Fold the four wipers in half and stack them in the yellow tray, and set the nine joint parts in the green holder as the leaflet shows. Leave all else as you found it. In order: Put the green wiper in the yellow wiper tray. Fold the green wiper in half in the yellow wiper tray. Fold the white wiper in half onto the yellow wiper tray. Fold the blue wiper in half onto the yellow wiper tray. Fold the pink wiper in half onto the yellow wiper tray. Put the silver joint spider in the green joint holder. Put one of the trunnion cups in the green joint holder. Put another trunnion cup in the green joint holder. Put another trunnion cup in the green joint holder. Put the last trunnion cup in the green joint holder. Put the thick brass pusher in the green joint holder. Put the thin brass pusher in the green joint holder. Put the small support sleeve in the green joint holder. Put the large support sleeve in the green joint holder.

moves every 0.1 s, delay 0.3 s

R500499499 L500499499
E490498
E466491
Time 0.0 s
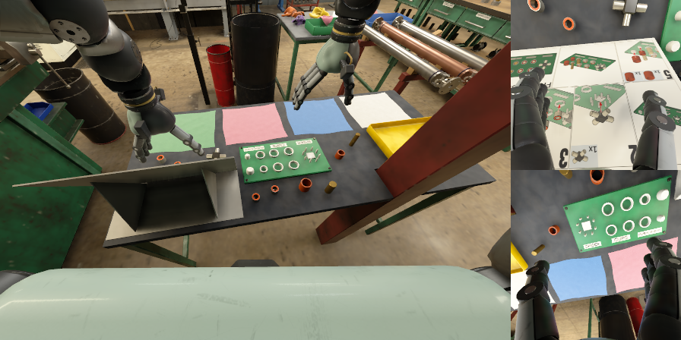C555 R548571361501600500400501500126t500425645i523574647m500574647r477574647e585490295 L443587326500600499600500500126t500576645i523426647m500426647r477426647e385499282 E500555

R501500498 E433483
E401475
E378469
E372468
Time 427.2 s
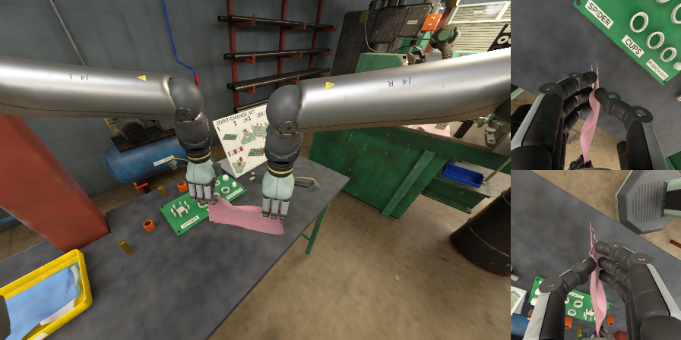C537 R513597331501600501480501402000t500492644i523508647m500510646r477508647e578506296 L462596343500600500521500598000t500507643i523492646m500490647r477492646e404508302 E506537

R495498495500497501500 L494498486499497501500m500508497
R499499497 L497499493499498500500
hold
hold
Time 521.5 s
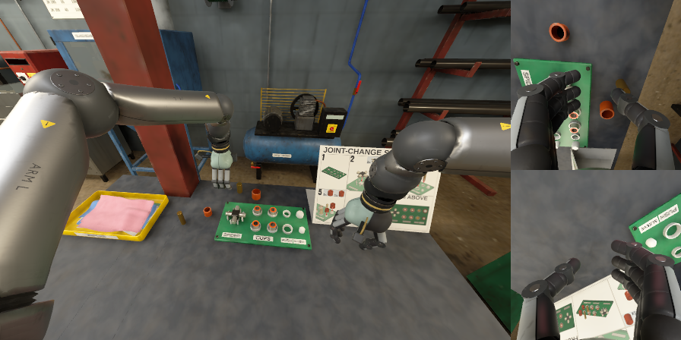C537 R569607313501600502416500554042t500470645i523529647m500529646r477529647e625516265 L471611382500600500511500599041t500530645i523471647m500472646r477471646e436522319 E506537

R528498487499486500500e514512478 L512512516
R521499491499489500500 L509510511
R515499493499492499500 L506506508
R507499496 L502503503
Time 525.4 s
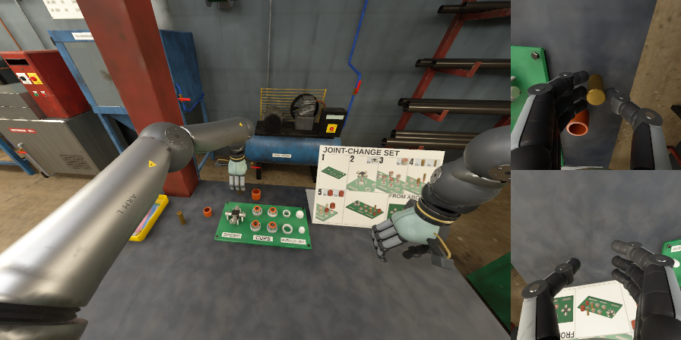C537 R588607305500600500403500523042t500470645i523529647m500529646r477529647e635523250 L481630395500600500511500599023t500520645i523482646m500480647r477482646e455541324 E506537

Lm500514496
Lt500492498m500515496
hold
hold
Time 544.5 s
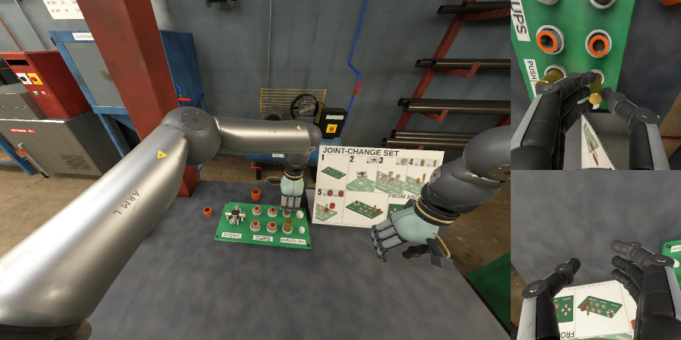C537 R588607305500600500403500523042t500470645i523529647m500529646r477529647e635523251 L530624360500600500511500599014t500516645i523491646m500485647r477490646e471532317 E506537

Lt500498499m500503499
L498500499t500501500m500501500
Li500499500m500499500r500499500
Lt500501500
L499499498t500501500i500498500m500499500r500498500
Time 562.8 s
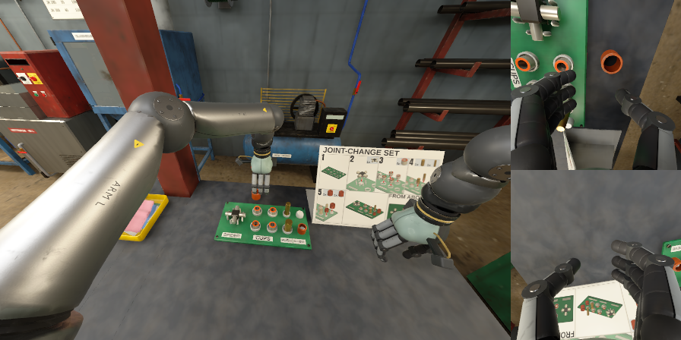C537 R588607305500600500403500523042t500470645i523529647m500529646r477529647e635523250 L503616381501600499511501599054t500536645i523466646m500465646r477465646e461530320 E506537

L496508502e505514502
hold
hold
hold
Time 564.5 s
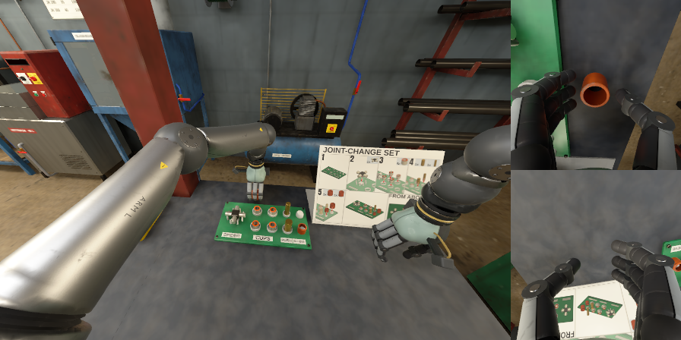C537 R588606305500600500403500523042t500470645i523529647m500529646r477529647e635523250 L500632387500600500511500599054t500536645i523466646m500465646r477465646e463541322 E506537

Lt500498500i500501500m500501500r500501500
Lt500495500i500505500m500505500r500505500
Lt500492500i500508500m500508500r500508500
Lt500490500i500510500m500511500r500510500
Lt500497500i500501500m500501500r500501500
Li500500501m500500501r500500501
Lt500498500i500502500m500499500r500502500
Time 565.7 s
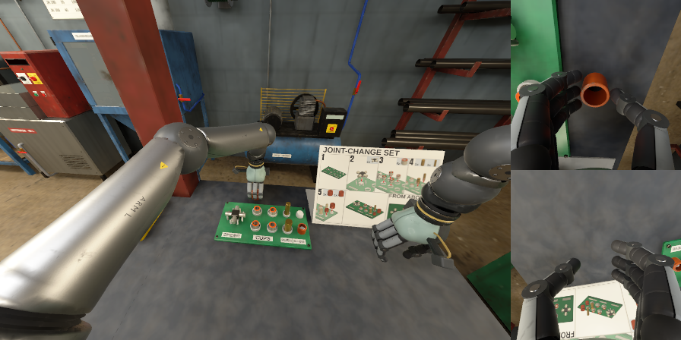C537 R588606305500600500403500523042t500470645i523529647m500529646r477529647e635523250 L500632387500600500511500599038t500528645i523474646m500472647r477474647e463541322 E506537

Lt500489497i500505499m500507499r500505499
Lt500488496m500507498
Lt500489497i500505499m500509498r500505499
Lt500492498m500508498r500502499
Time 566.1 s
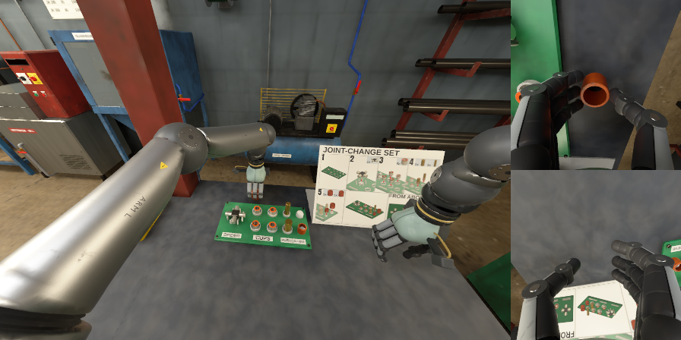C537 R588606305500600500403500523042t500470645i523529647m500529646r477529647e635523250 L500632387500600500511500599036t500526645i523475646m500472647r477476646e463541322 E506537

Lt500495499i500501500
Lt500497500i500499501m500507499r500499501
Lt500498500i500497501r500497501
Lt500499500m500506499
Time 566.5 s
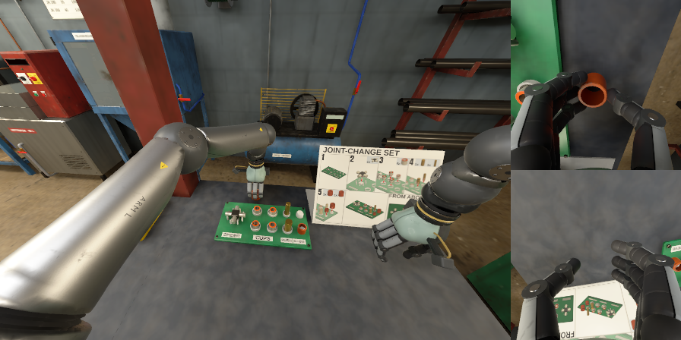C537 R588606305500600500403500523042t500470645i523529647m500529646r477529647e635523250 L500632387500600500511500599034t500523644i523481645m500471647r477481645e463541322 E506537

Lm500505499r500498500
Lt500499499i500498500r500498500
L499500497m500504499
hold
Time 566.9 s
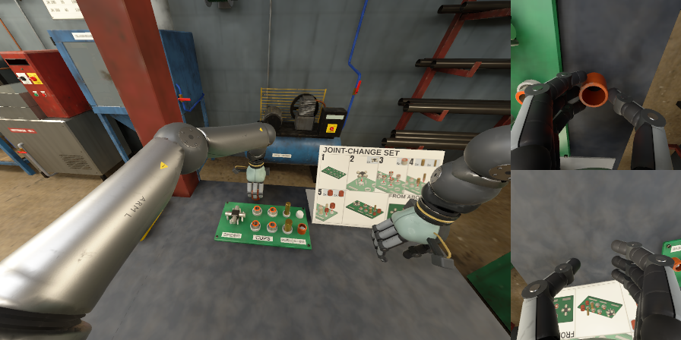C537 R588606305500600500403500523042t500470645i523529647m500529646r477529647e635523250 L500632387500600500511500599035t500525645i523479646m500472647r477479646e463541322 E506537

Lt500496499m500505499r500501500
Lt500492498i500502499m500506499r500502499
Lt500490497i500504499m500507498r500504499
L499495499m500507499
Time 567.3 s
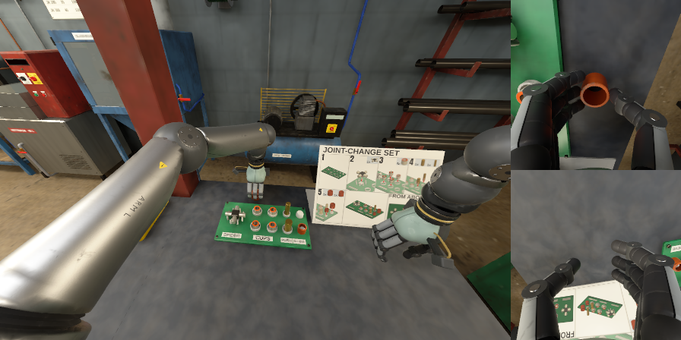C537 R588606305500600500403500523042t500470645i523529647m500529646r477529647e635523250 L500632386500600500511500599035t500526645i523478646m500473647r477478646e462541322 E506537

L499489498t500492498i500502500r500502500
L500480498t500494499
L501474496t500496500i500499501m500508499r500499501
L505471493t500498500i500498501m500507499r500498501
L511471489t500499500
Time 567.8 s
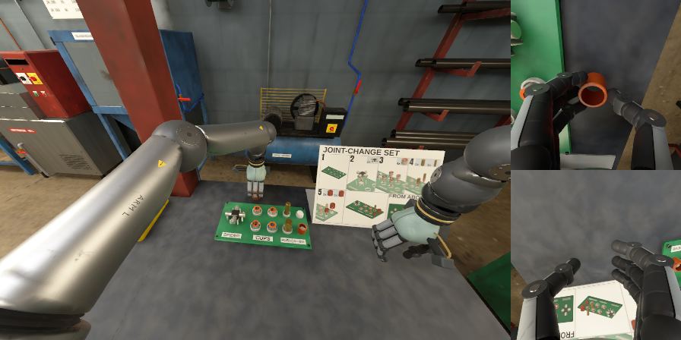C537 R588606305500600500403500523042t500470645i523529647m500529646r477529647e635523250 L500629386500600500511500599035t500523644i523481645m500471647r477481645e462540322 E506537

L516474485i500498500m500506498r500498500
L519478483t500499500i500498500m500505499r500498500
L520483482t500499500r500498500
L521488482m500504499
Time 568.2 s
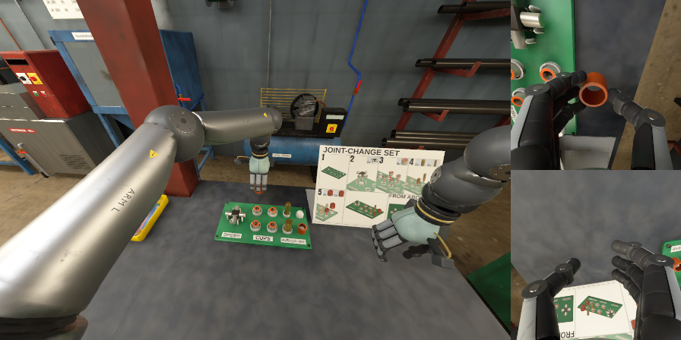C537 R588606305500600500403500523042t500470645i523529647m500529646r477529647e635523250 L505616382500600500511500599036t500525645i523479646m500472647r477479646e463531319 E506537

L521492481t500499499i500499500
L522493480r500499500
L524494479
L525494480t500496499m500504499r500501500
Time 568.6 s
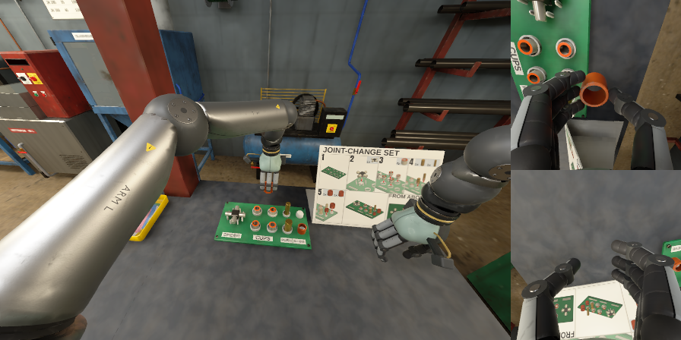C537 R588606305500600500403500523042t500470645i523529647m500529646r477529647e635523250 L513611376499600500511500599036t500526645i523478646m500472647r477478646e466527317 E506537

L525496480499500499500t500494499i500502500m500504500r500502500
L525498481t500500501i500499500m500502500r500499500e518499492
L526500483i500499500
L528503484
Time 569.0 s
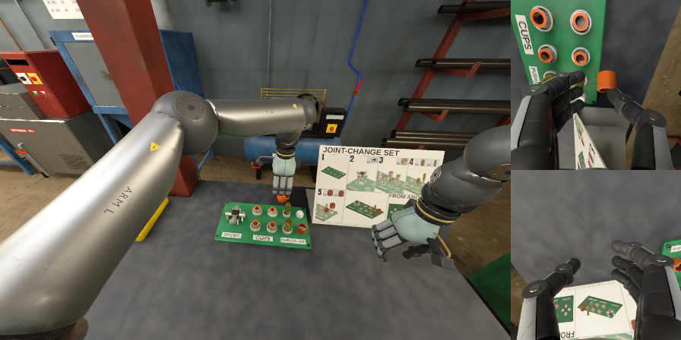C537 R588606305500600500403500523042t500470645i523529647m500529646r477529647e635523251 L526609367500600500511500599030t500523644i523477646m500476646r477478646e472526315 E506537

L527508485t500502500
L517508490
hold
hold
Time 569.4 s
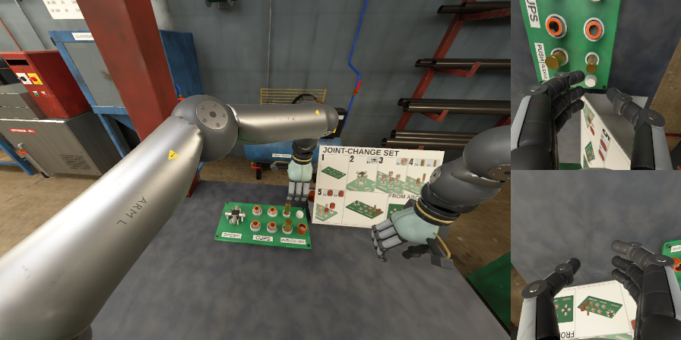C537 R588607305500600500403500523042t500470645i523529647m500529646r477529647e635523251 L538611360500600499511501599030t500524645i523476646m500477646r477476646e482528310 E506537

hold
hold
hold
L498499503500500497500t500503500i500497500m500496500r500497500
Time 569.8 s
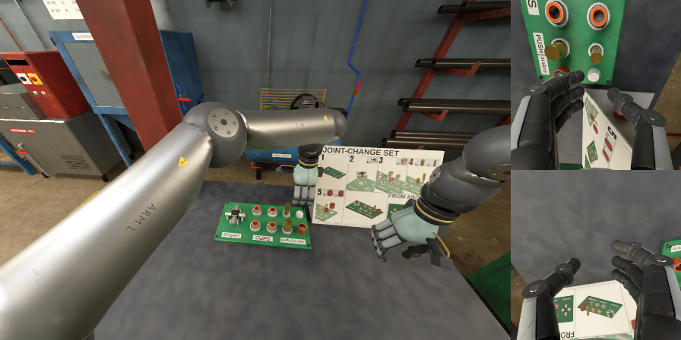C537 R588607305500600500403500523042t500470645i523529647m500529646r477529647e635523251 L540612360500600499511501599031t500525645i523476646m500477646r477476646e483528310 E506537

L495500509500500494500t500507500i500493500m500493500r500493500
L492500515499500490500t500510500i500490500m500490500r500490500
L493500518499500487500t500510500i500490500m500490500r500490500
L493501520499499486500
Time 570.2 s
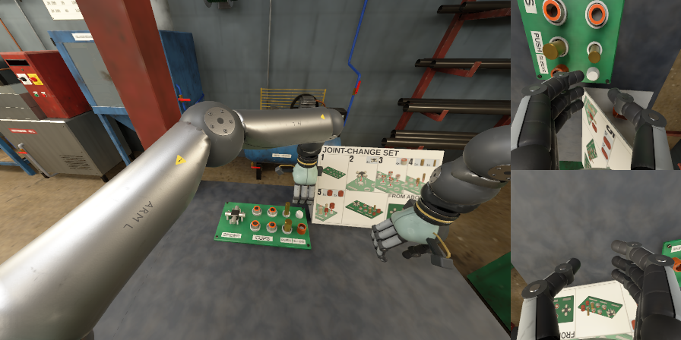C537 R588607305500600500403500523042t500470645i523529647m500529646r477529647e634523251 L539612361503600500511500599034t500526645i523475646m500475646r477475646e481528311 E506537

L493502519499500486500
L494503517499500486500
L495504517499500486500
L496507516498500486500t500501500
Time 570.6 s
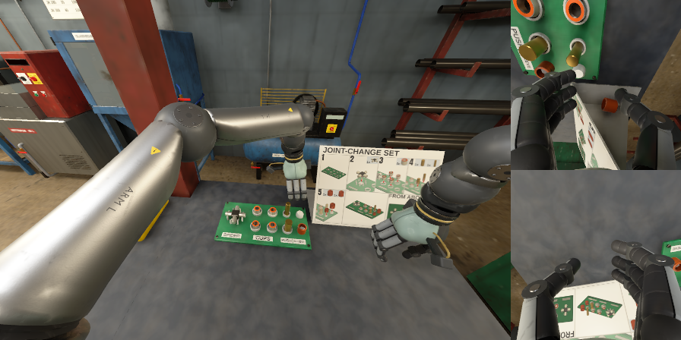C537 R588607305500600500403500523042t500470645i523529647m500529646r477529647e635523251 L538613369521598498511500599053t500536645i523465646m500465646r477465646e469530317 E506537

L495510515498500486500
L495511513499499487500
L496511511500499488500
L497509508500500490500
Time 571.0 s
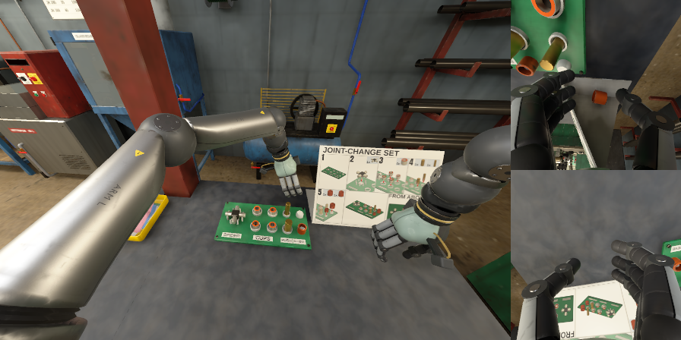C537 R588607305500600500403500523042t500470645i523529647m500529646r477529647e635523250 L536616377543590495511501599055t500537645i523464646m500464646r477464646e455539323 E506537

L497507505500500493500
L498503502
L499501499500500499500
hold
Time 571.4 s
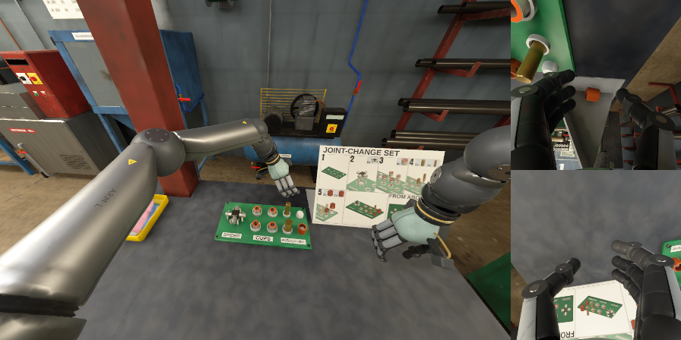C537 R588607305500600500403500523042t500470645i523529647m500529646r477529647e635523250 L536620381554584494511500599055t500537645i523464646m500464646r477464646e449545325 E506537

hold
B501499500
B508495500
B520488500
B530481499
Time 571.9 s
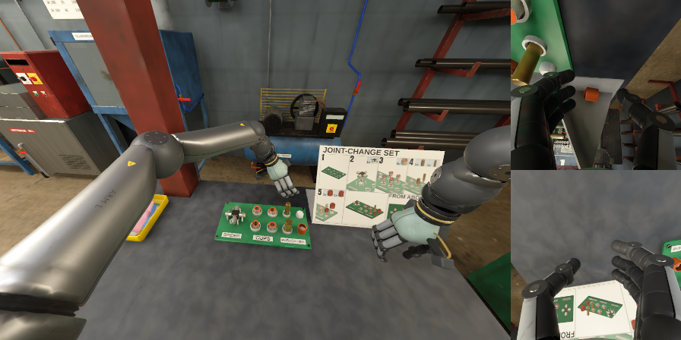C537 R588607305500600500403500523042t500470645i523529647m500529646r477529647e635523250 L536620382556583494511500599055t500537645i523464646m500464646r477464646e448547325 E506537

B532480499
B525484499
L498496496 B512492500
hold
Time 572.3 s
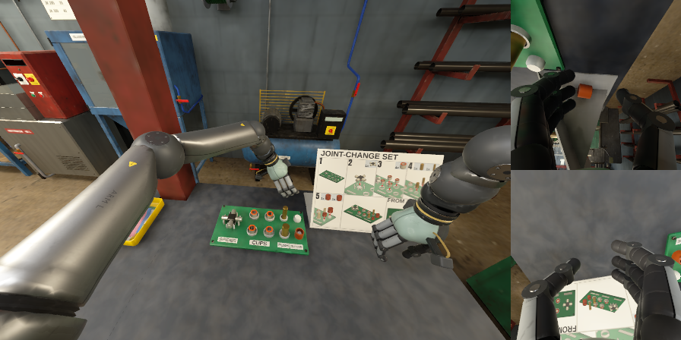C537 R589607306501600500403501523042t500470645i523529647m500529646r477529647e637523253 L536620383556583494511500599055t500537645i523464646m500464646r477464646e450547328 E506537

hold
hold
hold
hold
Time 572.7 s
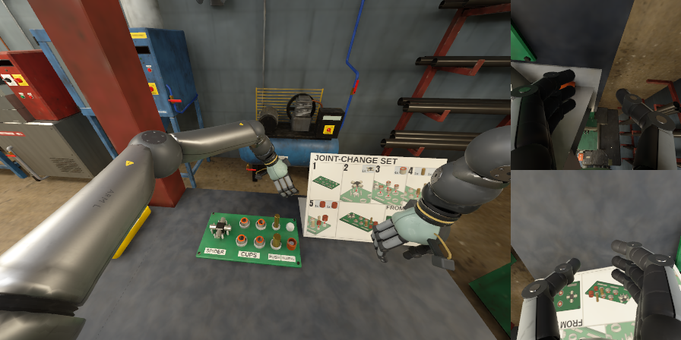C537 R587607304500600500403500523042t500470645i523529647m500529646r477529647e634523249 L535620381556583494511500599055t500537645i523464646m500464646r477464646e445546324 E506537

hold
hold
hold
hold
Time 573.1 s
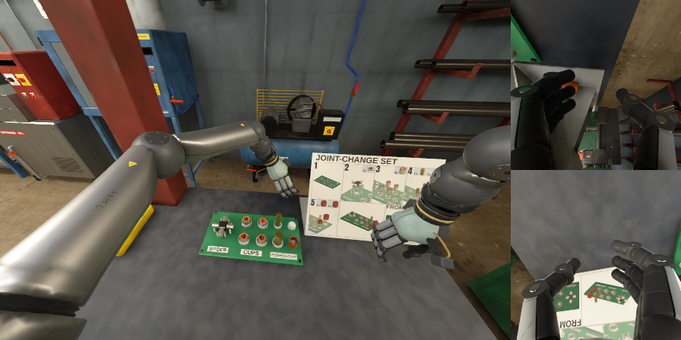C537 R588607305500600500403500523042t500470645i523529647m500529646r477529647e635523250 L536621382556583494511500599055t500537645i523464646m500464646r477464646e448547325 E506537

L499502497500502498500t500498500i500501500m500501500r500501500
L500504495499505497500
L500506493498508495500t500494499i500503500m500503500r500503500
L501507491498510493500t500499500i500501500m500501500r500500501
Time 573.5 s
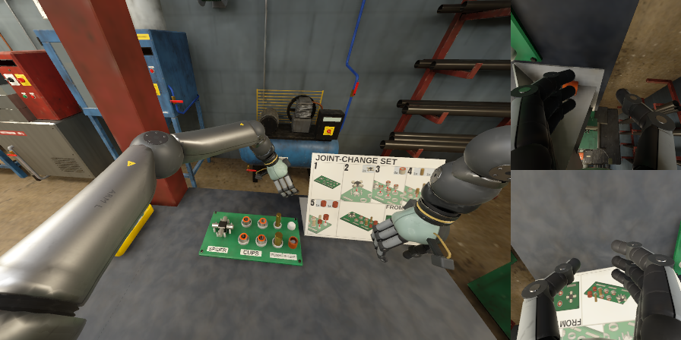C537 R588606305500600500403500523042t500470645i523529647m500529646r477529647e635523251 L536620382556583494511500599055t500537645i523464646m500464646r477464646e447547326 E506537

L502509489498511493500i500501500m500501500r500501500
L503509490498511493500
L505509491498511492500
L507509491498510493500
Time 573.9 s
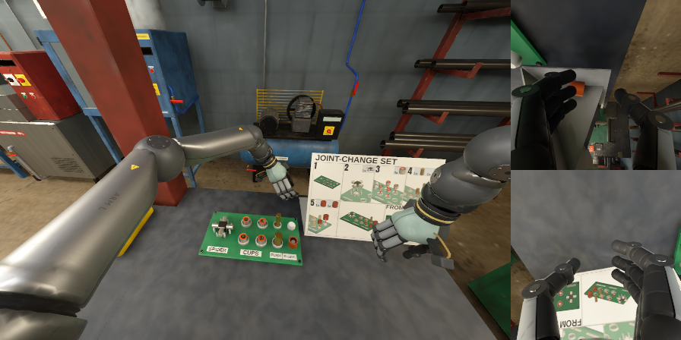C537 R588607305500600500403500523042t500470645i523529647m500529646r477529647e635523250 L536623379560578486521501598051t500534645i523466646m500466646r477466646e448550326 E506537

L510508491499509494500
L511507492499508494500
L510505493499506495500
L508503494499504497500
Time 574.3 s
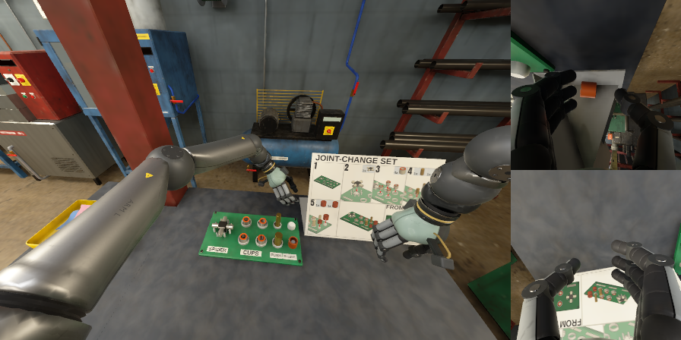C537 R588607305500600500403500523042t500470645i523529647m500529646r477529647e635523250 L540628375565570472539501592052t500535645i523466646m500466646r477466646e455557325 E506537

L503501497
hold
hold
hold
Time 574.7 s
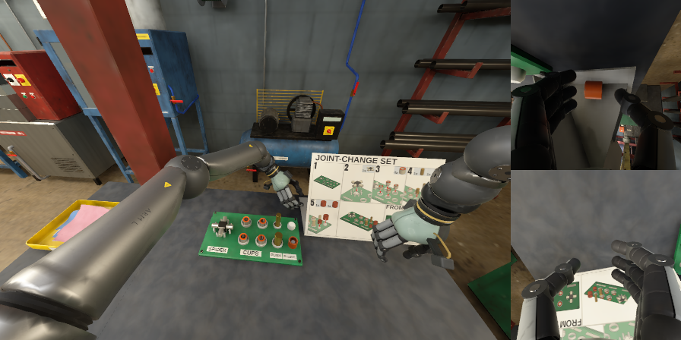C537 R588607305500600500403500523042t500470645i523529647m500529646r477529647e635523250 L544630373566566465546500589052t500535645i523466646m500466646r477466646e461560323 E506537

L501499496
L504499495
L507499493500499500500
L509500491
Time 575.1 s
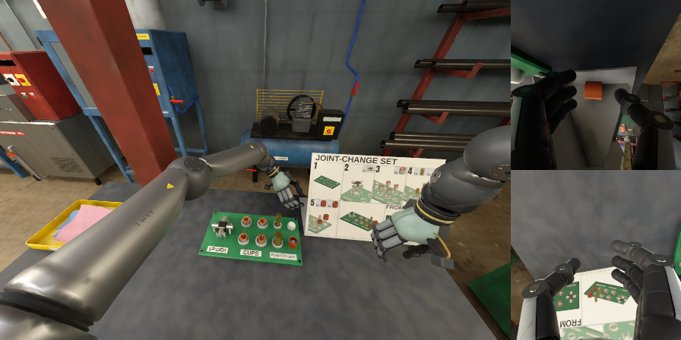C537 R588607305500600500403500523042t500470645i523529647m500529646r477529647e635523250 L544630373567566465546500589052t500535645i523466646m500466646r477466646e461561323 E506537

L509500491501498501500
L510500491
L510499492500498501500
L511500492
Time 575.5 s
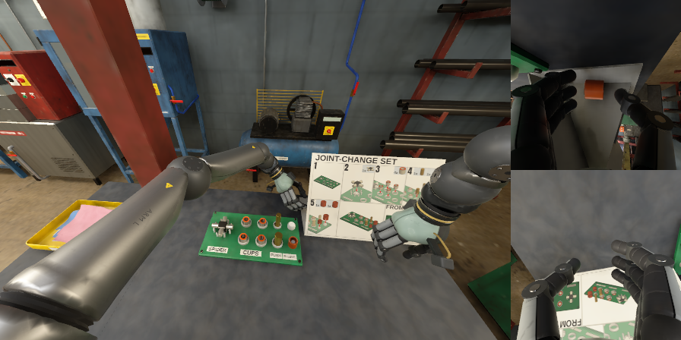C537 R588607305500600500403500523042t500470645i523529647m500529646r477529647e635523250 L548630370567566466545500589052t500535645i523466646m500466646r477466646e461560324 E506537

L511500492
L510500493
L510500493
L508500494
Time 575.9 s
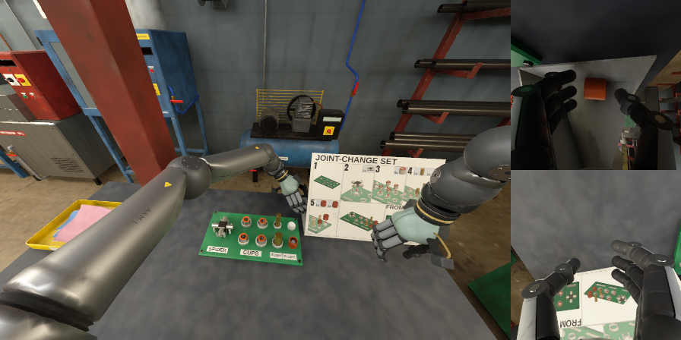C537 R588607305500600500403500523042t500470645i523529647m500529646r477529647e635523250 L553631367567567468543500590052t500535645i523466646m500466646r477466646e462560323 E506537

L506499495
L504499496
L502499497
hold
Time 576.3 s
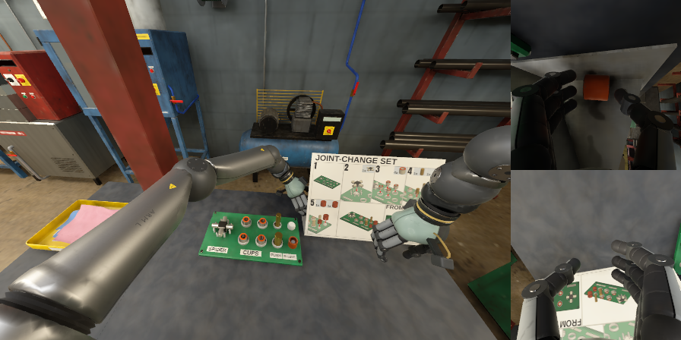C537 R588607305500600500403500523042t500470645i523529647m500529646r477529647e635523250 L557631365566567468543500590052t500535645i523466646m500466646r477466646e465561322 E506537

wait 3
Lt500490500m500510500
Lt500485501m500507502
Lt500485500m500507501
Lt500486500m500508501
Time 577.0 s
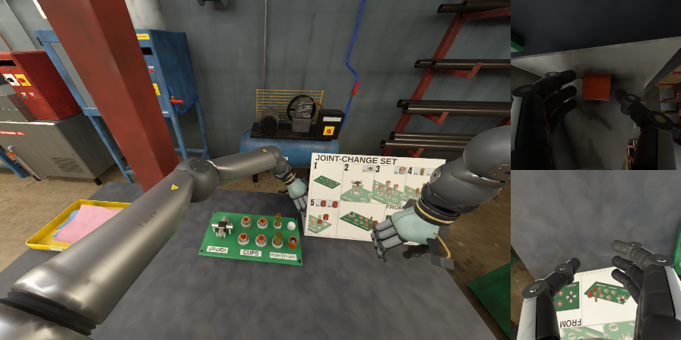C537 R588607305500600500403500523042t500470645i523529647m500529646r477529647e635523250 L559631365567567468543500590051t500535645i523466646m500466646r477466646e465561322 E506537

Lt500487499m500510500
Lt500484498m500510500
Lt500483496m500511498
Lt500484495m500513497
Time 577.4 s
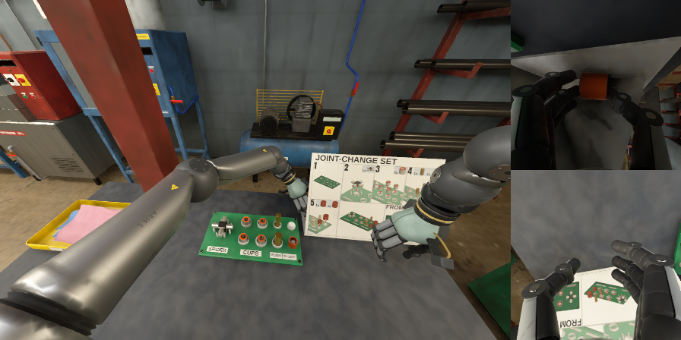C537 R588607305500600500403500523042t500470645i523529647m500529646r477529647e635523250 L559631365567567468543500590028t500520646i523466646m500474648r477466646e465561322 E506537

Lt500490496m500514496
Lt500498498m500514495
Lt500507500m500515495
hold
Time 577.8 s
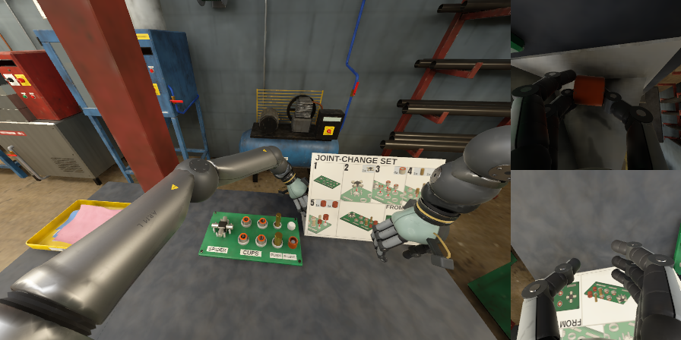C537 R588607305500600500403500523042t500470645i523529647m500529646r477529647e635523250 L559631365567567468543500590009t500508644i523466646m500481648r477466646e465561322 E506537

hold
Lt500503501m500498502
Lt500502502m500493503
L499498499t500500502m500489504
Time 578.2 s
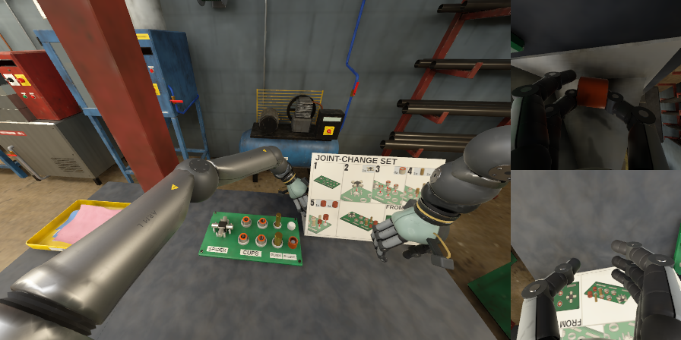C537 R588607305500600500403500523042t500470645i523529647m500529646r477529647e635523250 L559631365567567468543500590006t500513644i523466646m500489645r477466646e465561322 E506537

Lt500498502m500490503
Lt500496500m500494501
Lt500495499m500501499
hold
